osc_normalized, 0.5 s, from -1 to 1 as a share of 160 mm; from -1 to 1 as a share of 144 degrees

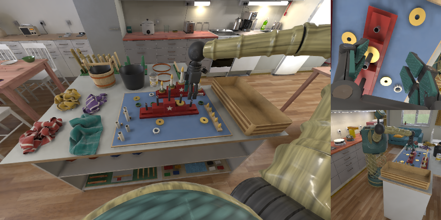R 625 -366 188, 1 0 -100, -97 23 -1, 70. Base. Head -20 43. Camera 128 -29 593, 69 -25 -68, -34 -94 0

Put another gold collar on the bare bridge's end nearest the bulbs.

[-0.416, -0.330, -0.438, 0.000, 0.000, 0.000, -0.26, 0.000, 0.000, 0.000, 0.000, 0.000]
